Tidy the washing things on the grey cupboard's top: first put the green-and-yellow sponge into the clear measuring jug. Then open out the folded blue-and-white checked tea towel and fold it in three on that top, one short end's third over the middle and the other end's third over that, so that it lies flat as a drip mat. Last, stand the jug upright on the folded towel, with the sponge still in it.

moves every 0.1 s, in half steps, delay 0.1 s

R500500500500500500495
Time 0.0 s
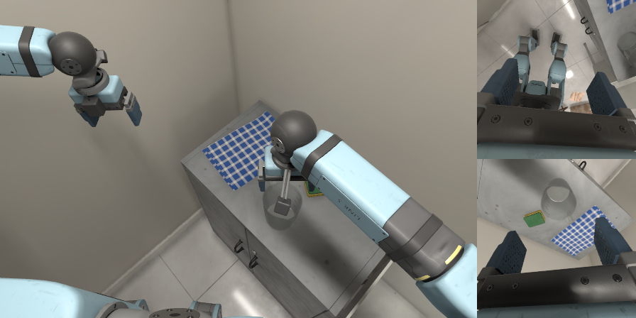C557 R515643323500600500400500503094e575605244 L418624359500600500600500497094e324551334

R497512511500516500500
R495532531500542500500e495608548
R492546545500558500495
R490548550500564500500
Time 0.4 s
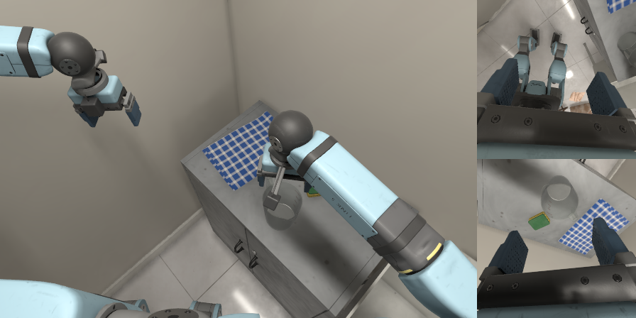C557 R514647327500600500403500524084e575617248 L417624359500600500600500497094e324551334

R489548548500566500495e481570551
R488546547500566500500e483542545
R488546547501564499495e485534541
R492548548501564499500
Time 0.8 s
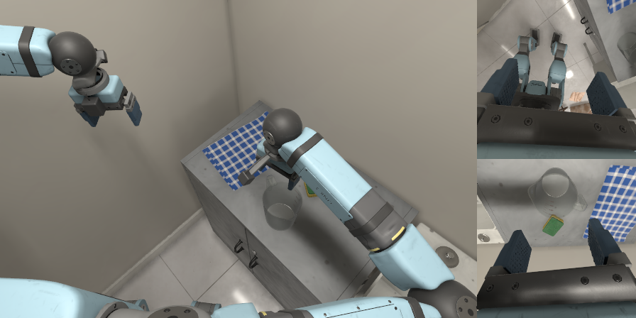C557 R511659340500600500431500572074e570636262 L417624359500600500600500497094e324551334

R492550548500566500495
R492548548501566501500e480536534
R489546548503564500495e483522534
R490546547501564499500
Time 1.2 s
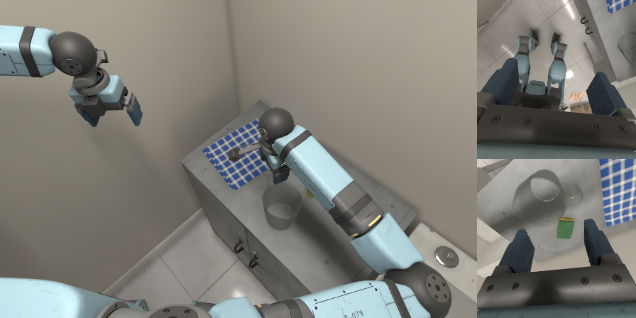C557 R509670350500600500474500596064e566644270 L418624359500600500600500497094e324551334

R490548547500566500495
R490548547500566500500
R489548548500564500495
R489548545500564500500
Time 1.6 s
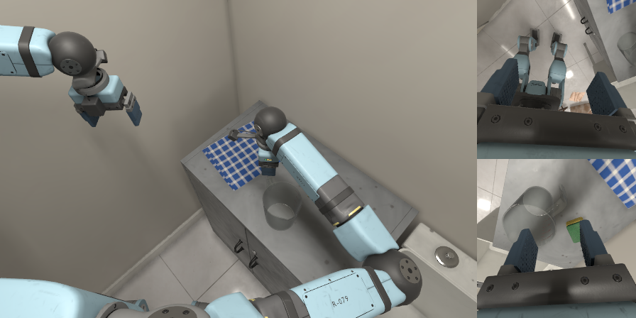C557 R508679360500600499517500598054e561651276 L418624359500600500600500497094e324551334

R490548541501564499496
R493548535501564499500
R493548527501564501500
R496550518501566501500e475538500
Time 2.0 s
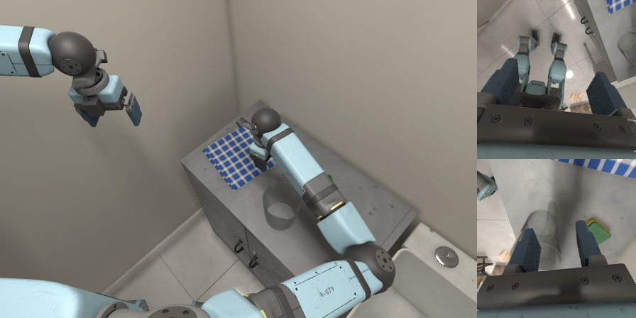C557 R506690368500600499562500578050e554660282 L418624359500600500600500497094e324551334

R499550510501566499500e477538494
R499550501501564499500e480536489
R500538500500550500500
R500518500500524500500
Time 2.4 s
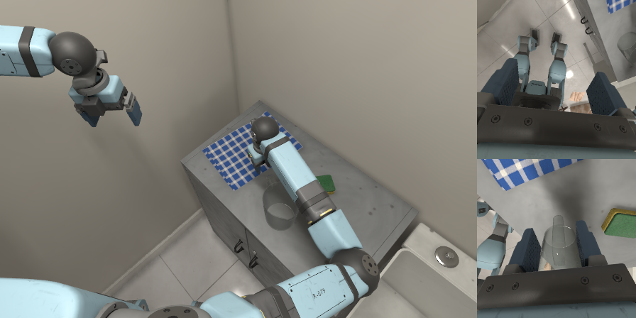C557 R505702370500600500593500537050e548669281 L418624359500600500600500497094e324551334

R500504500
hold
hold
R506522489
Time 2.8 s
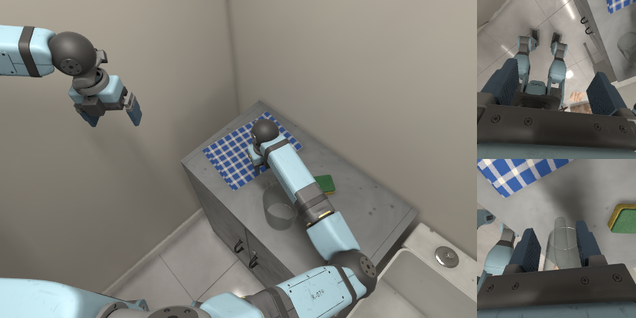C557 R505702370500600500594500535050e548669281 L418624359500600500600500497094e324551334

R510546476
R513548470
R514534469500500500493
R513520467
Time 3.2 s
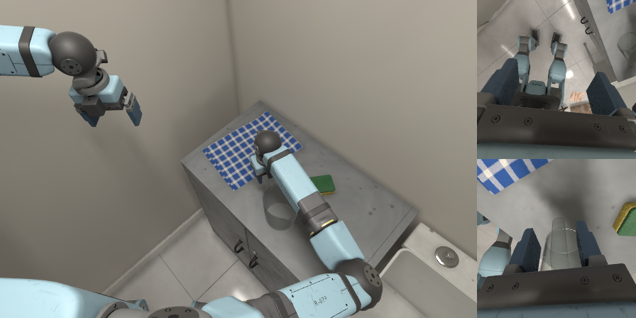C557 R507711365500600500594500535050e550670276 L418624359500600500600500497094e324551334

R511510469
R507504482
R501502493
hold
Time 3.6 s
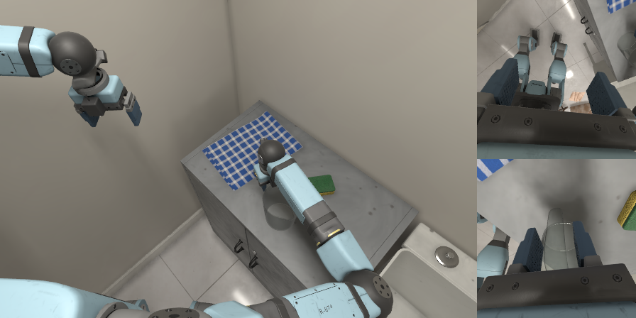C557 R509713360500600500594500535043e553669270 L418624359500600500600500497094e324551334

R500500500500500500460
R500500500500500500460
R500500500500500500460
R500500500500500500463
hold
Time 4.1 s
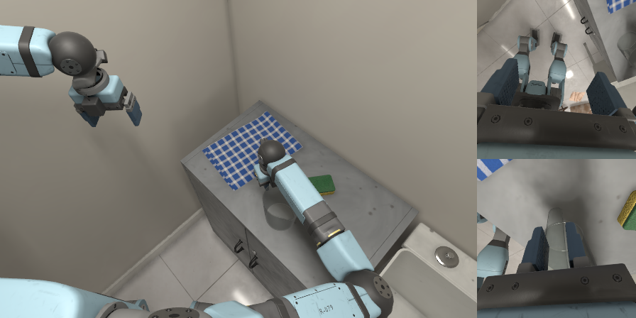C557 R509713360500600500594500535022e553669270 L418624359500600500600500497094e324551334

hold
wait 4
R513482499
R530466496
R548468494
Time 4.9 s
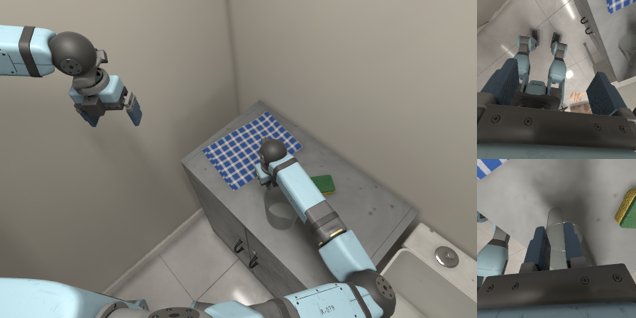C557 R512709359500600500594500535022e555666269 L418624359500600500600500497094e324551334

R562478491
R575490490
R582496488e525468469
R585498488
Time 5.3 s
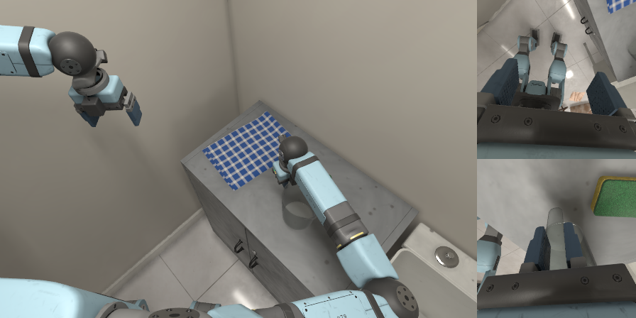C557 R528706357500600500594500535022e561659262 L418624359500600500600500497094e324551334

R586500490
R586498490
R585498488
R585498488
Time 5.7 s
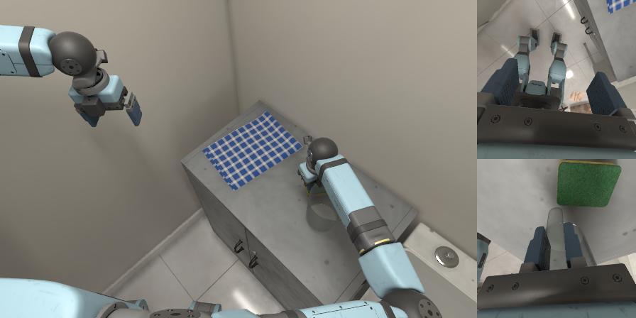C557 R545706355500600501594500535022e565653258 L418624359500600500600500497094e324551334

R585500488
R586498490
R585500488
R582500488e506486489
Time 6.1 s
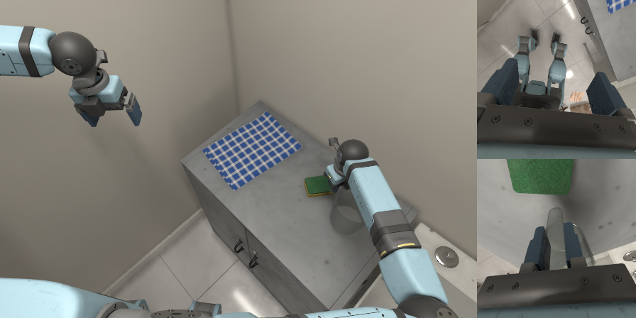C557 R564706353500600500594500535022e568646254 L418624359500600500600500497094e324551334

R575502490
R565508491
R555512493
R545518494
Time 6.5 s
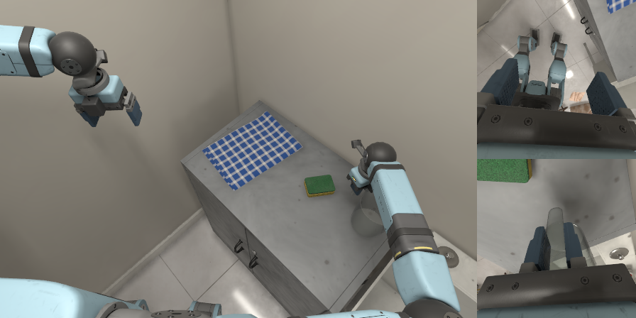C557 R581708350500600500594500535022e569643252 L418624359500600500600500497094e324551334

R537520494
R521512496
hold
hold
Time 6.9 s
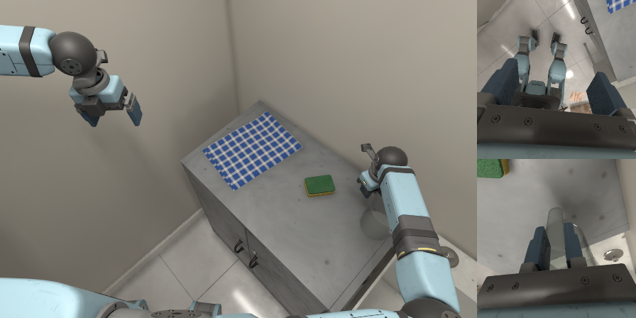C557 R586711350500600500594500535022e569644253 L418624359500600500600500497094e324551334

hold
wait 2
R500502500
R500506500
R499508499
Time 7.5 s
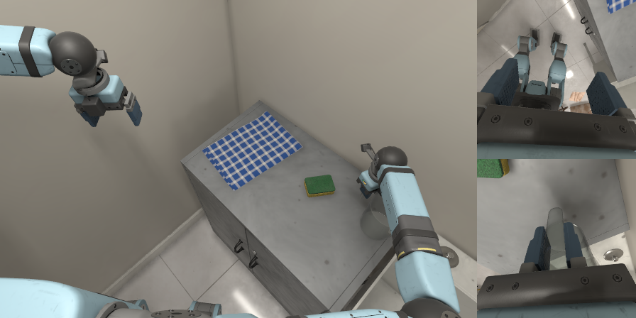C557 R586711350500600500594500535022e569644253 L418624359500600500600500497094e324551334

R499508499
R500508500
R500510500
R500500500500500500500
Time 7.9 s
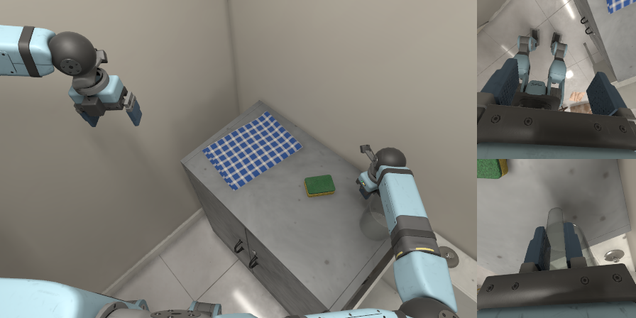C557 R586713350500600500594500535022e569645253 L417624359500600500600500497094e324551334

hold
hold
hold
hold
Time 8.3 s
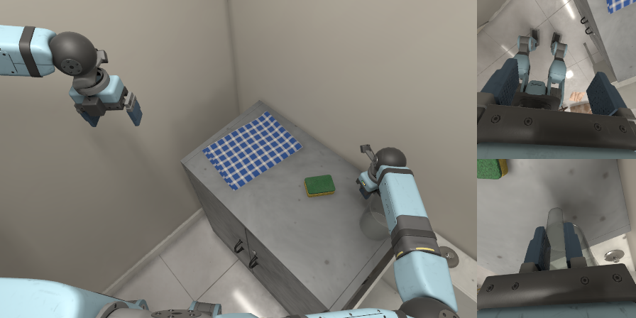C557 R586713350500600500594500535022e569645253 L418624359500600500600500497094e324551334

hold
R500500500499500499509
hold
R500500500500500500520
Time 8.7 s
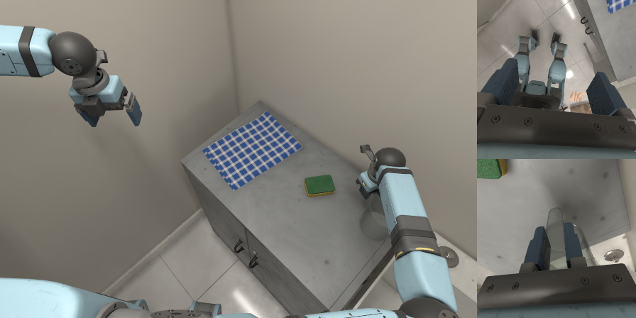C557 R586713350500600500594500535022e569645253 L418624359500600500600500497094e324551334

hold
R500500500500500500508
R500498500
R500496500
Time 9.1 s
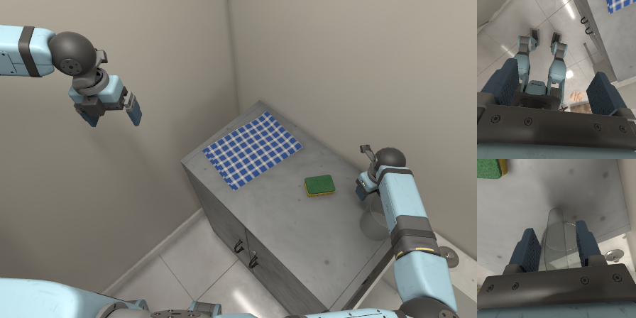C557 R586713350500600500594500535050e569645253 L418624359500600500600500497094e324551334

R500486500
R500472500
R500452500
R500436500
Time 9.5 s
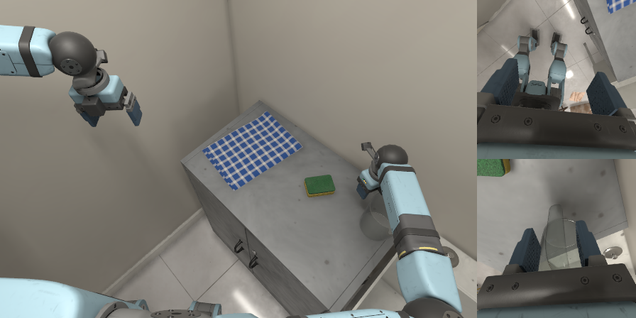C557 R586708349500600500594500535050e569643253 L418624359500600500600500497094e324551334

R500426500
R500424500
R500448500
R500480500
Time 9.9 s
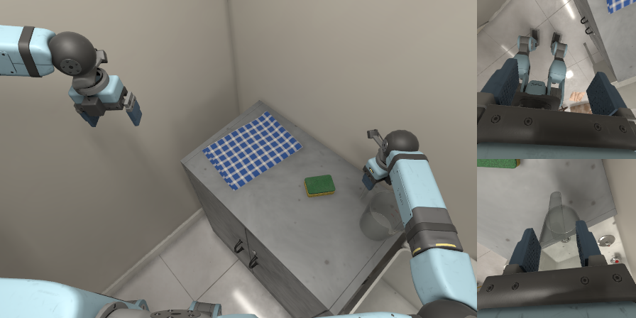C557 R586693350501600500594499535050e572635251 L418624359500600500600500497094e324551334

hold
hold
R479482507504526487500
R455464514507550476500
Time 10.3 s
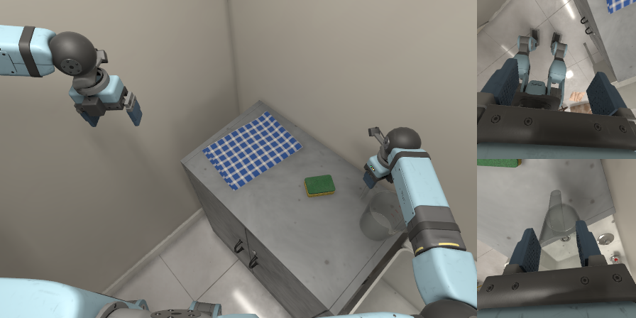C557 R584690350504600501596496527050e573633251 L418624359500600500600500497094e324551334

R438470517510558470500
R429488520513560470500
R429506520517558472500e485552521
R435518520520556472509
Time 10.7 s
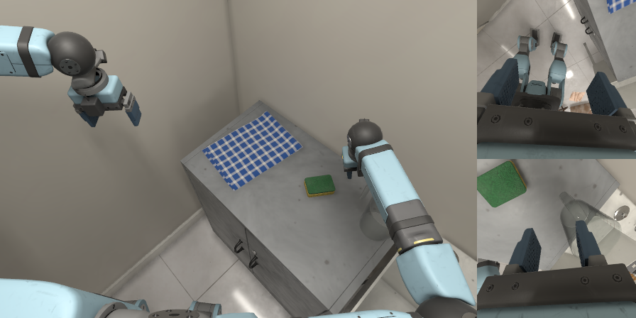C557 R571686354525597503596476488050e572635252 L417624359500600500600500497094e324551334

R438530517524556473500
R441538517528556472518
R446550515531554472500
R449558514532550473509e471552533
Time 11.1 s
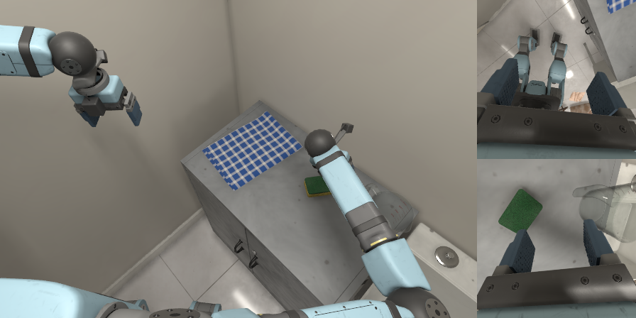C557 R558693358547588506575464444068e566649258 L418624359500600500600500497094e324551334

R452562514535548473500e476530538
R452560514539548474509e479522544
R451560513542546474500e476522547
R452560514544542476508e475514557
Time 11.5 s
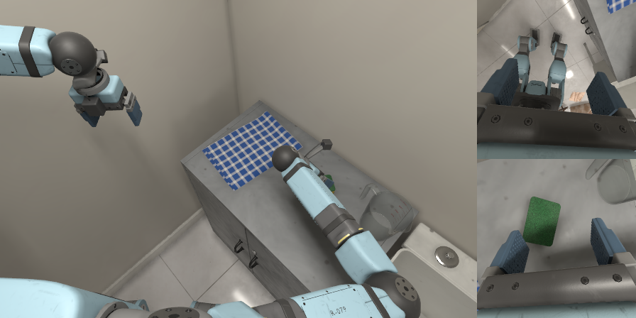C557 R547707361566575508541472413086e561658267 L418624359500600500600500497094e324551334

R452558514544538476500e481488574
R455554512542534477500e482472584
R473534507531522486500e486480557
R490514501e494492523
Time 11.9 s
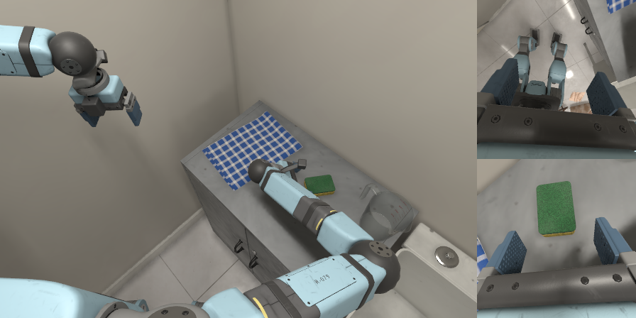C557 R537719364581557509512500401094e555656284 L418624359500600500600500497094e325551334

hold
R500500497
R501500499500500500497
R513512501e501494501
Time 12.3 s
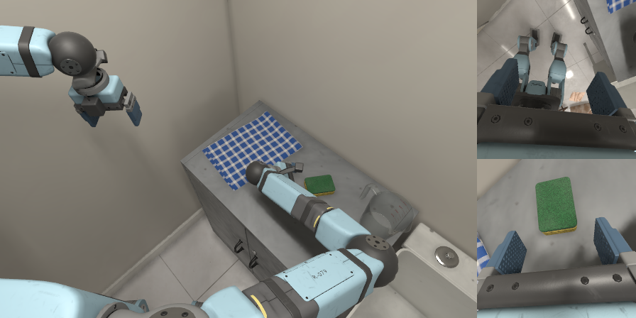C557 R537719364581557510511501401094e555656285 L418624359500600500600500497094e324551334

R530526504e504484507
R537534505500500500496e504482510
R535534504500498500483e504482510
R533530504e503484511
